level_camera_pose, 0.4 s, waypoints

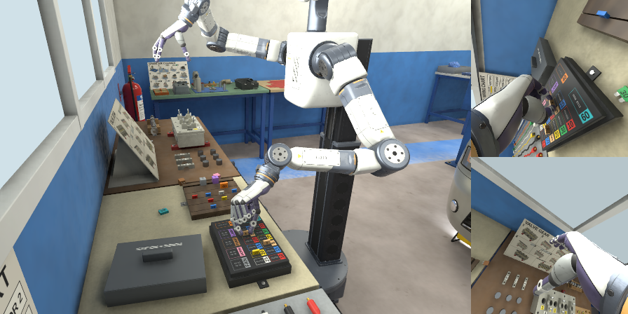R -240 90 1173, 0 100 0, -98 0 -19, 96, tips 15 -12 123, 21 106 124, 4 106 125, -13 107 122, -28 104 102. L 30 499 658, 7 87 -48, 96 7 28, 2, tips 14 -38 122, 15 -65 125, 7 -45 63, -10 -43 56, -22 -41 50. Base. Camera 1352, 0 39 92, 100 0 0
R440523543500600500402500481096t500500500i500500500m500500500r500500500l500500500 L508625414507587452596507528002t500500500i500500500m500500500r500500500l500500500 B500500500

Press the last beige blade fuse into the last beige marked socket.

L508625414504587451595511527000t508468483i510544474
